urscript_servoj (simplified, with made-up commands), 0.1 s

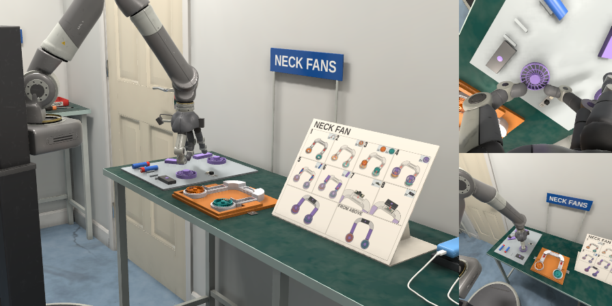R joints 38 28 2 119 -12 38 -70, 435 -272 862, 0 0 -100, 90 44 0, 29, tips 0 -27 158, 30 124 157, 0 25 160, -30 122 159. Torso joints 740. Camera -985 -1645 1378, 75 62 -24, 64 -77 1
servoj([0.6597, 0.4900, 0.0376, 2.0799, -0.2048, 0.6647, -1.2208])
rq_move(206)
set_thumb([0.000, -0.027, 0.158])
set_index([0.030, 0.124, 0.157])
set_middle([0.000, 0.025, 0.160])
set_ring([-0.030, 0.122, 0.159])
set_torso([0.740])

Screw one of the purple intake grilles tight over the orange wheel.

servoj([0.6596, 0.5178, 0.0371, 2.0814, -0.1976, 0.6309, -1.2107])
set_thumb([0.000, -0.028, 0.158])
set_index([0.030, 0.125, 0.157])
set_ring([-0.030, 0.125, 0.157])
